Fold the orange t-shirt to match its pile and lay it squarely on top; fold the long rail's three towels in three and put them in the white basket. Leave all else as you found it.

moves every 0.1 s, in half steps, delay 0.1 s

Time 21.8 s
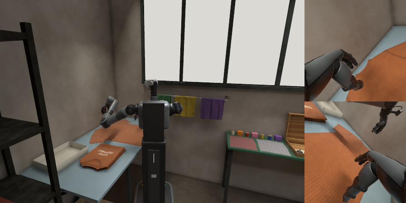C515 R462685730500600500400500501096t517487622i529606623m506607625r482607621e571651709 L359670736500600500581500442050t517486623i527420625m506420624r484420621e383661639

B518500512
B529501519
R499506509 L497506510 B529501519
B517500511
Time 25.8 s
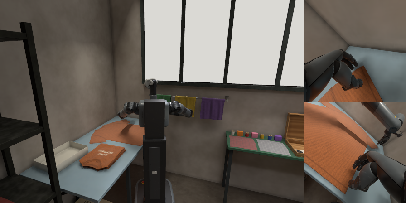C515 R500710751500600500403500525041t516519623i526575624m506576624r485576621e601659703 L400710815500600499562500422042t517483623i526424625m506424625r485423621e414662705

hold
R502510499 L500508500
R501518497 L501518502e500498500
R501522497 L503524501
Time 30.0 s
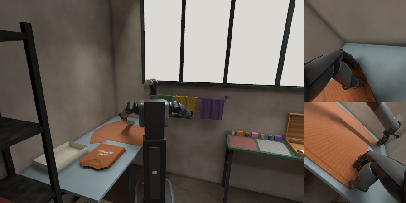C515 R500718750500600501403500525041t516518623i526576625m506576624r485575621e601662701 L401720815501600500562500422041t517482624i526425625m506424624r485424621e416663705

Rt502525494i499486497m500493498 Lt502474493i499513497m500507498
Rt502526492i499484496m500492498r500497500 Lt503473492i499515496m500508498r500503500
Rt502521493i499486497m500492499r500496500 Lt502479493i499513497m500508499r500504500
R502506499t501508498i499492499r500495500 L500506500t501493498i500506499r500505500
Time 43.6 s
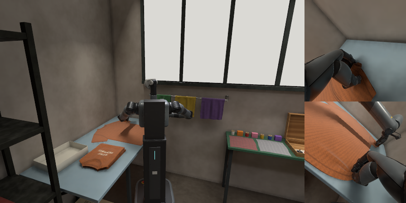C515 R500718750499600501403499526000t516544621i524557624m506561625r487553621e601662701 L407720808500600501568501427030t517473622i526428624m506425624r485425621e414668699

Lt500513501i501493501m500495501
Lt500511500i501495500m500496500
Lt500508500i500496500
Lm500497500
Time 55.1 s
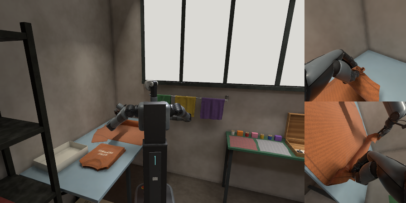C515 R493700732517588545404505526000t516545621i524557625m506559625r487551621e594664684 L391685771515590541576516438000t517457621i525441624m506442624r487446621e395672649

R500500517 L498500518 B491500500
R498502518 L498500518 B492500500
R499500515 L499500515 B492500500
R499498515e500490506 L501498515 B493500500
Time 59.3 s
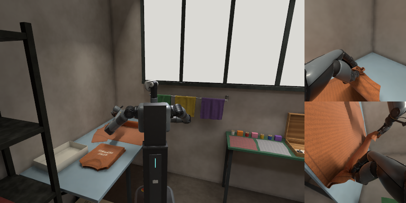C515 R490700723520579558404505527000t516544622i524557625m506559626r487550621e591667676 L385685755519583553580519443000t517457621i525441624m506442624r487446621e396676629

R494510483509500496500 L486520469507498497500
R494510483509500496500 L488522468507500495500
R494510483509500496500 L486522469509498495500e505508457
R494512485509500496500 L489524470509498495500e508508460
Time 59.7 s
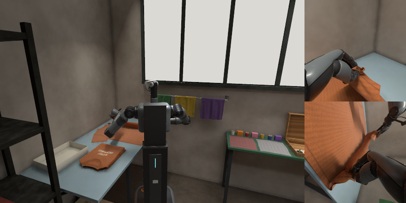C515 R488702720522574563404506527000t516544622i524557625m506559626r487550621e589670675 L381689748521579558581520445000t517457621i525441624m506442624r487446621e397679619

R494514485509500496500 L489526472507498497500
R495514487509500496500 L490528474507498497500
R497514486509500496500t503514494 L488528475507498495500
R497516486510500498500 L489530476507498495500
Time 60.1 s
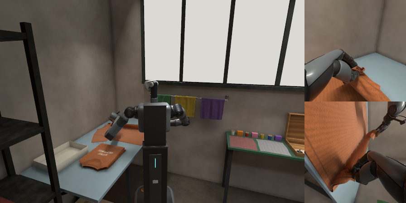C515 R487705717524569568404507527000t516544622i524557625m506558626r487550621e588672674 L379694743522575562582520447000t517457621i525441624m506442624r487446621e400681613

R495518487510500498500 L491534478507498495500
R496518491509500496500 L492534479509498495500
R496516491507500497500 L493534481509498496500
R496516491507500497500 L494536483507500497500
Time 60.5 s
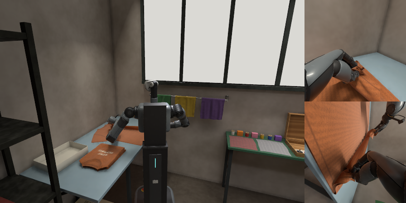C515 R486708715526564573404507528000t516544622i524557625m506558626r487550621e586674672 L377701738524570567584520449000t517457621i525441624m506442624r487446621e405684607

R496520491509500496500 L494536485507500495500
R497518493509500496500 L494536485507498495500
R499518492509500496500 L495536487507498497500
R499518492507500497500 L496534489507498497500
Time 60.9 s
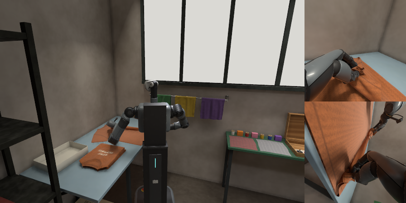C515 R486712713527558577404507529000t516544622i524557625m506558626r487550621e584677671 L376709735525566571585520451000t517457621i525441624m506442624r487446621e410687604

R498516494506500498500 L496532491505498496500
R499512496506500498500 L497526493505500496500
R499510498 L499518496504500499500
R499506498502500499500 L499510498
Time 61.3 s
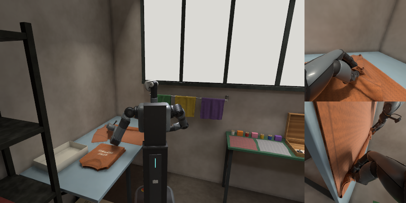C515 R485715712528554579405507529000t516544622i524557625m506558626r487550621e583678670 L375715733526562574585520452000t517457621i525441624m506442624r487446621e414689603

hold
hold
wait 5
R501500504504500499500 L501502504
R503500507506500498500 L501502508
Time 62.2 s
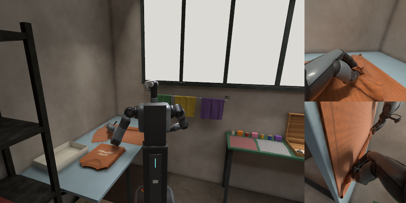C515 R485716712528553580405507529000t516544622i524557625m506558626r487550621e583679670 L375716733526562574585521453000t517457621i525441624m506442624r487446621e415690603

R504502511507500497500 L502500512
R503502514509500496500e499494509 L506498515
R503502514511500496500 L506498517
R505500513511500496500 L506498517502500499500
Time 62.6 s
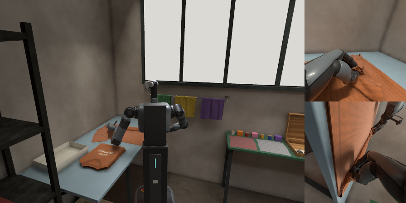C515 R486716715530547583405508530000t516544622i524556625m506558626r487550621e583678671 L376715736526562574586521453000t517457621i525441624m506442624r487447620e416691605

R504500509509500496500 L505496513
R503500507506500498500 L504496509
R502500506504500499500
hold
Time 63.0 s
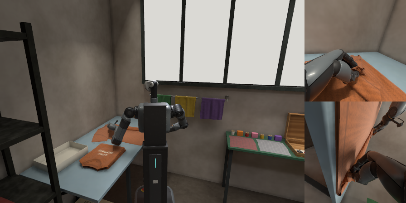C515 R487715717531541586405508530000t516543622i524556625m506558626r487550621e582677671 L377715739526561574586521453000t517457621i525441624m506442624r487446621e416691608

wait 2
Rt503512495i499490496m500494497r500501500 Lt501490496i499509497m500503499r500498500
Rt502500499i500498498m500500498r499508500 Lt500501500i500502499m500498500r499493501
Rt501487501i501508499m500507499r499516501 Lt500513502i501495500m500493501r499491500
Rt501483502i501511500m500509500r499513500 Lt499517502i501492500m500491501r499491500
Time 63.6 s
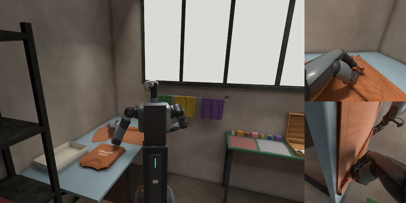C515 R487715717531540586405508530001t517541622i524557624m506560624r487557621e582677671 L377715739526561574586521453003t517460622i525440624m506439624r486441621e416691608

Rt500483502i501512501m500509501r499509499 Lt500517502i501491501r499491500
Rt500491501i501506501m500504500r500505499 Lt500509501i500495501
Rt500497500 Lt500503500i500499500
Lr500499500
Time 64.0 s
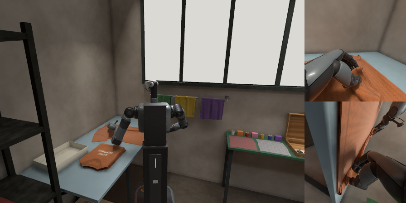C515 R487715717531540586405508530026t517525624i525568625m506568625r486567621e582677671 L377715739526561574586521453026t517475624i525432625m506432625r486433621e416691608

Rt500497500i500504500m500504500r500505500 Lt500503500i500497500m500496500r500496500
Rt500491500i501509500m500510500r499510500 Lt500509500i501491500m500491500r499491500
Rt500488500i501512500m500512500r499512500 Lt500512500i501488500m500488500r499488500
hold
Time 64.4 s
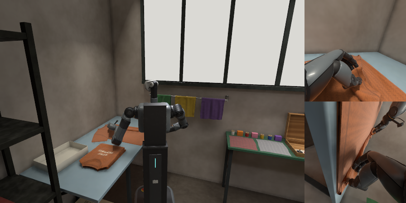C515 R487715717531540586405508530036t517521624i526573625m506574625r485574621e582677671 L377715739526561574586521453036t517479624i526427625m506427625r485426621e416691608

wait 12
Ri500501499
hold
hold
hold
R496496491i500500501 L499494492
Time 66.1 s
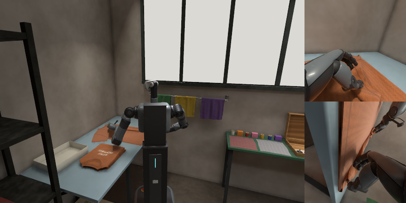C515 R487715717531540586405508530050t517513624i527580624m506580625r484580621e582677671 L377715739526561574586521453050t517487624i527420625m506420625r484420621e416691608

R495492481 L497490482
R491488471 L496482472
R490484469498500501500 L494476468497500499500
R489480472489498504500 L494476468491498499500e477478468
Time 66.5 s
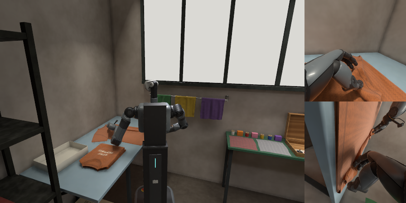C515 R486714713531541586405508530050t517513624i527580625m506580625r484580621e581679670 L376713735526561574586521453050t517487624i527420625m506420625r484420621e415690604

R491478476481498505500 L496478472487496501500e475478473
R492476479472498506500 L495476476483494500500
R492474479469498508500 L495474476479494502500
R491470478469498508500e502494506 L494470474479494502500
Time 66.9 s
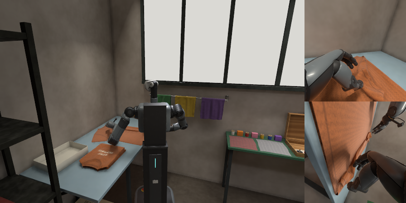C515 R484710707528553580404509527050t517513624i527580625m506580625r484580621e581679670 L375708728524568569587516454050t517487624i527420625m506420625r484420621e410686598

R491468476469496508500e501492508 L494468472479494502500
R490464474469496508500 L493466471479492502500
R490462474469498508500 L492464469478492500500
R490464474471498507500 L492464469481494501500
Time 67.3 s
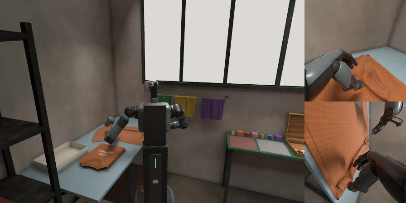C515 R481703701522572565403509523050t517513624i527580625m506580625r484580621e582678671 L373701722520578559590510457050t517487624i527420625m506420625r484420621e404680595

R491468476474498506500 L494468472483496500500
R490472480479498506500 L494472479485496501500
R495480487484498504500 L496480484489498500500
R498490494 L499490492
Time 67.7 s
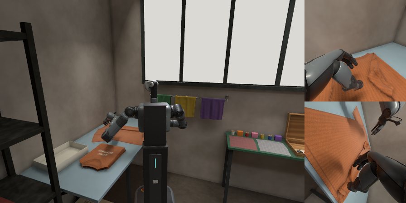C515 R479697695517585550402508519050t517513624i527580625m506580625r484580621e579678671 L372694715517586549591505460050t517487624i527420625m506420625r484420621e399675594

R499496498498500501500 L499496498498500501500
hold
L500500500
R501500502t500501500r500499500 L501500502t500499500i500501500m500502500r500502500
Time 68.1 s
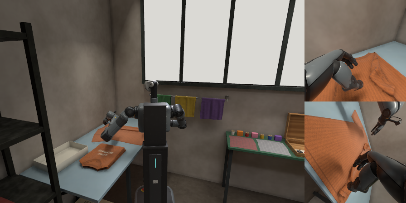C515 R479695694516587547402508518050t517513624i527580625m506580625r484580621e579678672 L371693714517587547591504460050t517487624i527420625m506420625r484420621e398674594

R505500513494502502500t500505500i500497500m500499500 L506502517494502502500
R509502529489504504500t500502500i500498500m500498500r500498500 L511504534489502504500t500496500i500503500m500503500r500503500e473490542
R513506544483504506500t500503500m500499500r500497500 L514504554483504506500t500496500i500501500m500501500r500503500
R517508556478504509500t500508499i500495499m500497499r501494500 L519506568478506510500t500491499i500504499m500502499r500505500
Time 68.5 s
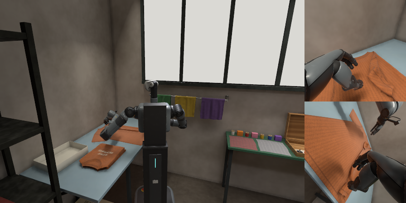C515 R480696698515590542402507519046t517516624i526578625m506579625r485579621e580678671 L373694719515590541591504458046t517485624i526422625m506422625r485422621e395673598

R517508562474504510500t500504500i499495500m500495500r500496500 L521508578475506512500t500496500i500504500m500505500
R521510565472506511500t500504500i500495500r500495500 L523510581473506513500i500502500m500502500r500505500
R519512561471506513500t500502500i500496500m500496500r500495500 L521514578473508513500t500493499i500505500m500504499r500505500
R518514557471506513500t500503500i500495500m500495500 L521516571471508513500t500497500i500503500m500504500
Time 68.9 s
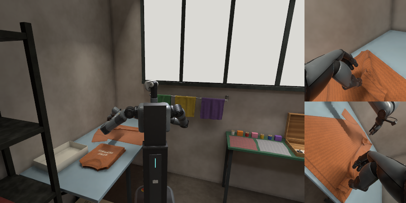C515 R484698711509597522403504522036t517521623i526573625m506574625r485573621e584676672 L378696736509597522588503453038t517479623i526425625m506425625r485427621e389669621

R516516554470506511500t500503500i500495500m500495500r500496500 L518516564471508513500t500497500i500504500m500505500r500505500
R515518550472506511500t500503500i500495500m500495500r500496500 L517520560472508511500t500498500i500504500m500504500
R515528550484506508500t500503500m500495500 L518530564483506506500t500497500i500504500m500505500r500503500
R515538550495506504500t500503500m500497500 L519542566497506503500i500504500
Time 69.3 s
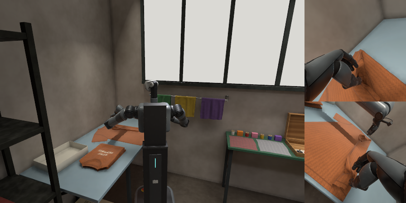C515 R487703724500600500403500526026t517525623i525567625m506568624r486567621e585674673 L382702751500600499585499447027t517474623i526431624m506431624r486433621e393666648

R515546544500506500500t500503500i500498500m500499500r500499500 L517550556501506502500t500497500i500502500m500501500
R511548534500504500500t500501500i500499500m500499500 L513552544502506499500t500500501m500501500e526504535
R506544521500504500500t500503500i500498500m500499500 L508546531t500497500i500502500m500502500e519502521
R502536512t501509498i500495499m500497499 L505538518502502499500t501490498i500506499m500504499
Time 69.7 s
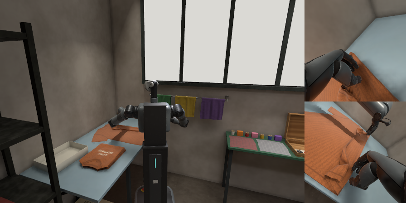C515 R490712731500600499404500529022t517527623i525565625m506566624r486567621e584675673 L384712761500600499583499444023t517473624i525433624m506433624r486434621e399666656

R502520506502502499500t500501500i500501500m500501500 L503522507502502499500t499500500i500501500m500501500
Rm500501500 Lt500503500m500499500
hold
hold
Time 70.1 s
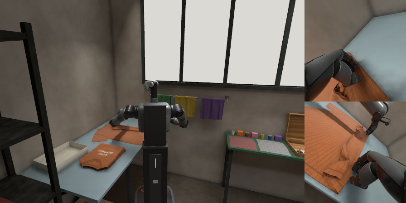C515 R490716733500600500405500531020t517529623i525565624m506566624r486566621e583676672 L385716762500600499582500443020t517471623i525435624m506435624r486434621e401667657

Rt500499500
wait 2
L499502498
L500504500
L500504500
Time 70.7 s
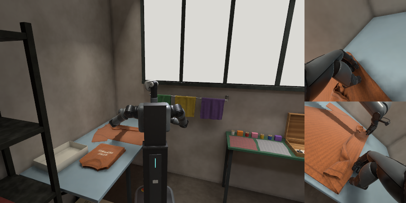C515 R490716733500600500405500531022t517528623i525566625m506566624r486566621e583676672 L385716762500600500582500443022t517473623i525434624m506434624r486434621e401667657

L502504499
L502504499
L500504500
L500504500
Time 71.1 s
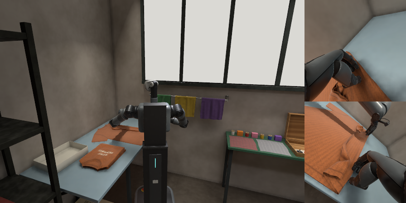C515 R490716733500600500405500531022t517528623i525566625m506566624r486566621e583676672 L385717762500600500582500443022t517473623i525434624m506434624r486434621e401667657

L500504500
L500504500
L500504500
L500504500
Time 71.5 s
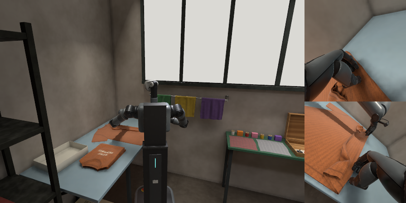C515 R490716733500600500405500531022t517528623i525566625m506566624r486566621e583676672 L385718762500600500582500443022t517473623i525434624m506434624r486434621e401668657

L500504500
L500504500
L500506500
L500506500
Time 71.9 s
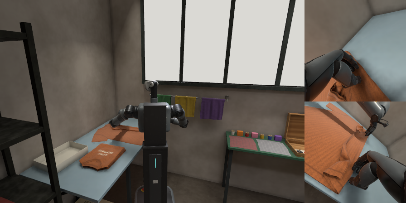C515 R490716733500600500405500531022t517528623i525566625m506566624r486566621e583676672 L385719762500600500582500443022t517473623i525434624m506434624r486434621e401668657

L500500500i500499500
hold
hold
Li500499501
Lt499500501
